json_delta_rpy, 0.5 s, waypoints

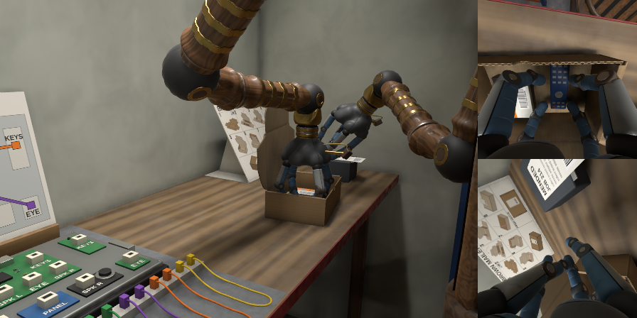R 703 -358 141, 63 17 -76, -55 78 -29, 0, tips 0 26 162, 32 5 189, -1 35 190, -32 4 190. L 550 -125 37, 0 0 -100, -98 20 0, 68, tips 0 45 178, 45 0 177, 0 -43 177, -43 0 177. Base. Camera -272 620 401, 82 -53 -22, -54 -84 1

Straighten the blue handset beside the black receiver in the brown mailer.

{"right": {"position": {"x": 0.2, "y": -0.2, "z": -0.2}, "thumb": {"thumb_x": 0.0, "thumb_y": 1.2, "thumb_z": -1.1}, "index": {"index_x": 0.5, "index_y": 0.1, "index_z": 0.7}, "middle": {"middle_x": 0.0, "middle_y": -2.5, "middle_z": -0.8}, "ring": {"ring_x": 0.3, "ring_y": 0.0, "ring_z": -0.1}}, "left": {"position": {"x": -0.3, "y": 0.3, "z": -18.0}, "rotation": {"roll": 0.1, "pitch": -0.1, "yaw": 0.0}, "grip": 0.36, "thumb": {"thumb_x": 0.0, "thumb_y": -1.4, "thumb_z": 1.8}, "index": {"index_x": -0.3, "index_y": 0.0, "index_z": 1.8}, "middle": {"middle_x": 0.0, "middle_y": -0.4, "middle_z": 1.7}, "ring": {"ring_x": 0.0, "ring_y": 0.1, "ring_z": 1.9}}, "base": {"forward": 0.2, "left": 0.2, "turn_left": 0.0}}
